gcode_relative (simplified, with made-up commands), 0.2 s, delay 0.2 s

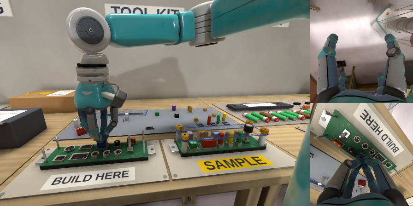R 417 -171 897, 2 0 -100, 67 74 1, 0, tips 0 -5 124, 7 0 124, 0 6 124, -7 0 124. L 310 399 1149, 0 0 -100, 0 -100 0, 126, tips 0 73 123, 73 0 123, 0 -73 123, -73 0 123. Base. Head -46 17. Camera 141 -67 1058, 67 -69 -29, -72 -70 0

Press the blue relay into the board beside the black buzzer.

T1 G91 G1 X0.2 Y-0.2 Z-2.4 A0.0 B0.0 C0.0 S0.4
T1 M100 (middle) 0.0 0.0 -1.3
T2 G91 G1 X-0.3 Y0.0 Z0.1
